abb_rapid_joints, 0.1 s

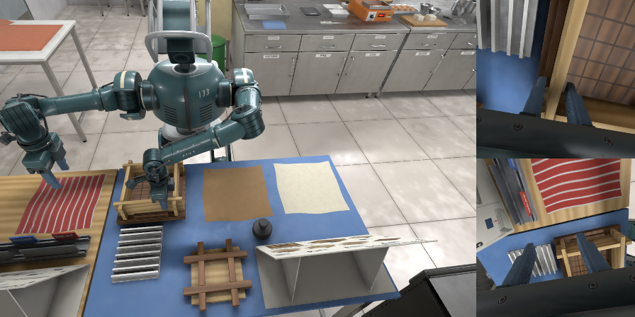R joints 104 71 -75 105 -78 116 -53, 390 -372 253, 0 0 -100, -100 1 0, 60. L joints 108 -5 -110 87 109 -70 -5, 391 -100 80, 1 -1 -100, -100 0 -1, 28. Torso joints 321. Base. Camera 940 58 862, -68 12 -72, 13 99 4
T_ROB_R: MoveAbsJ [103.8,71.3,-75.3,104.7,-78.0,115.6,-52.9], vmax, fine, tool0;
T_ROB_R: g_MoveTo 59.5;
T_ROB_L: MoveAbsJ [107.5,-5.0,-110.2,86.5,109.4,-69.9,-5.0], vmax, fine, tool0;
T_ROB_L: g_MoveTo 27.7;
Set_torso [320.6];
Set_base [0.0,0.0,0.0];

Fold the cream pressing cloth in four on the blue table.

T_ROB_L: MoveAbsJ [110.1,-3.9,-107.0,86.3,111.5,-73.6,-5.9], vmax, fine, tool0;
Set_base [-0.1,0.2,0.0];
